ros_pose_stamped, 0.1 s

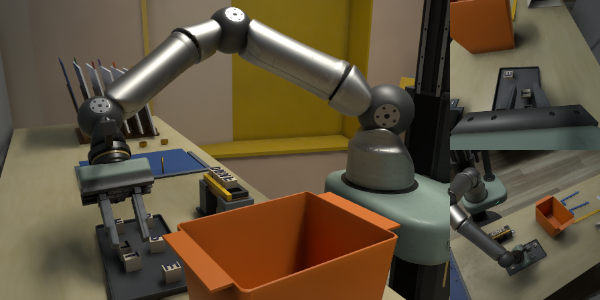R 620 99 59, -4 72 -69, 100 5 0, 35. Camera 703 679 360, -37 -88 -28, -92 39 -2
pose: {position: {x: 0.6201, y: 0.0988, z: 0.0594}, orientation: {x: -0.634, y: -0.666, z: -0.272, w: 0.285}}
gripper: {position: 0.0346}

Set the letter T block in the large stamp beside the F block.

pose: {position: {x: 0.6203, y: 0.0994, z: 0.0552}, orientation: {x: -0.634, y: -0.666, z: -0.272, w: 0.285}}
